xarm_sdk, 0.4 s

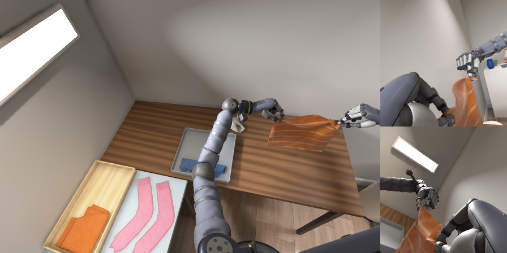R 631 -199 305, 4 75 -66, 19 64 74, 0, tips 15 40 123, 17 53 124, 7 45 63, -10 43 56, -22 42 51. L 637 31 305, -11 -72 -69, -43 66 -62, 0, tips 19 -40 123, 17 -54 124, 6 -45 63, -10 -43 56, -22 -42 51. Base. Camera 54 213 972, 58 24 -78, 21 -97 -14
right.set_servo_cartesian([630.9, -199.1, 305.0, 131.8, -6.4, 170.9])
right.set_gripper_position(0)
right.move_thumb(15.2, 40.0, 122.9)
right.move_index(16.8, 53.2, 124.0)
right.move_middle(6.7, 44.9, 62.7)
right.move_ring(-10.5, 42.6, 55.7)
right.move_little(-22.1, 42.0, 50.8)
left.set_servo_cartesian([636.6, 30.5, 304.6, -138.0, -22.6, -165.7])
left.set_gripper_position(0)
left.move_thumb(18.6, -40.4, 123.0)
left.move_index(16.8, -53.6, 124.2)
left.move_middle(6.3, -45.0, 62.6)
left.move_ring(-10.4, -42.9, 55.8)
left.move_little(-21.9, -41.6, 51.1)
base.move(0.0, 0.0, 0.0)

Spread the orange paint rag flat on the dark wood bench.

right.set_servo_cartesian([638.6, -191.3, 269.5, 133.4, -5.6, 167.6])
right.move_thumb(18.7, 66.9, 109.9)
right.move_index(21.6, 28.4, 110.7)
right.move_middle(6.7, 44.9, 62.5)
right.move_ring(-9.8, 42.2, 56.1)
right.move_little(-21.4, 41.4, 51.1)
left.set_servo_cartesian([644.8, 45.3, 268.6, -137.0, -15.8, -165.5])
left.set_gripper_position(2)
left.move_thumb(19.2, -66.4, 110.0)
left.move_index(21.5, -27.6, 110.1)
left.move_middle(6.3, -45.0, 62.5)
left.move_ring(-10.6, -43.2, 55.5)
left.move_little(-21.5, -41.6, 51.1)
